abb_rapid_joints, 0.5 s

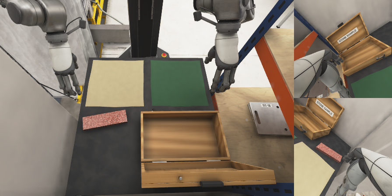R joints 55 84 -71 111 -126 46 -122, 569 -363 929, 0 0 -100, 100 0 0, 104, tips 9 -10 133, 25 112 135, 7 113 135, -11 113 131. L joints 42 25 -35 112 20 -102 51, 659 123 1003, 0 0 -100, -100 0 0, 104, tips 9 10 133, 25 -112 135, 6 -113 135, -11 -113 131. Torso joints 770. Base. Camera 953 -161 1473, -44 9 -89, 14 99 3
T_ROB_R: MoveAbsJ [55.3,83.8,-70.9,110.7,-126.4,45.8,-122.3], vmax, fine, tool0;
T_ROB_R: g_MoveTo 103.7;
T_ROB_R: Set_thumb [8.8,-10.0,133.1];
T_ROB_R: Set_index [24.9,112.2,134.9];
T_ROB_R: Set_middle [6.5,112.7,135.3];
T_ROB_R: Set_ring [-11.4,113.1,131.3];
T_ROB_L: MoveAbsJ [41.8,25.0,-34.7,112.4,19.9,-101.9,51.3], vmax, fine, tool0;
T_ROB_L: g_MoveTo 103.7;
T_ROB_L: Set_thumb [8.8,9.9,133.1];
T_ROB_L: Set_index [24.9,-112.5,134.8];
T_ROB_L: Set_middle [6.4,-112.5,135.3];
T_ROB_L: Set_ring [-11.4,-113.3,131.3];
Set_torso [770.4];
Set_base [0.0,0.0,0.0];

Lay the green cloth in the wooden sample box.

T_ROB_R: MoveAbsJ [56.3,73.9,-68.6,116.7,-135.6,59.9,-109.4], vmax, fine, tool0;
T_ROB_R: g_MoveTo 74.8;
T_ROB_R: Set_thumb [11.8,6.2,134.3];
T_ROB_R: Set_index [24.7,95.0,135.1];
T_ROB_R: Set_middle [6.5,95.7,135.3];
T_ROB_R: Set_ring [-11.4,95.8,131.3];
T_ROB_L: MoveAbsJ [31.9,27.8,-36.4,118.9,16.5,-96.5,49.6], vmax, fine, tool0;
T_ROB_L: g_MoveTo 74.5;
T_ROB_L: Set_thumb [11.8,-6.3,133.3];
T_ROB_L: Set_index [24.8,-95.3,135.1];
T_ROB_L: Set_middle [6.4,-94.6,135.3];
T_ROB_L: Set_ring [-11.3,-95.9,131.2];
